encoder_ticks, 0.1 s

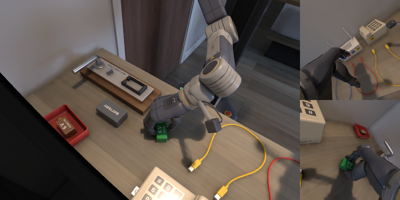R joints -57 59 47 54 -74 -87 69, 567 19 785, 0 0 -100, 62 -78 0, 27, tips 15 27 124, 23 69 125, 6 68 125, -10 40 62, -21 40 56. L joints 62 71 -46 98 59 -99 16, 506 353 985, 0 0 -100, -100 0 0, 96, tips 15 12 123, 21 -106 124, 4 -106 125, -13 -107 122, -28 -104 102. Torso joints 470. Base. Camera 825 138 1288, -51 -33 -79, -59 81 4
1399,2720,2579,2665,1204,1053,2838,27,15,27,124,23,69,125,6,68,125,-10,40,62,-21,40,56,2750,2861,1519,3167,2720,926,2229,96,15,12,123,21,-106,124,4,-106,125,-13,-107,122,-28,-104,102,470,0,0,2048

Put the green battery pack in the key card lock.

1400,2721,2578,2664,1204,1054,2839,12,17,39,121,23,62,123,6,61,123,-10,40,59,-20,40,54,2750,2861,1519,3168,2720,926,2229,96,15,12,123,21,-106,124,4,-106,125,-13,-107,122,-28,-104,102,470,0,0,2048
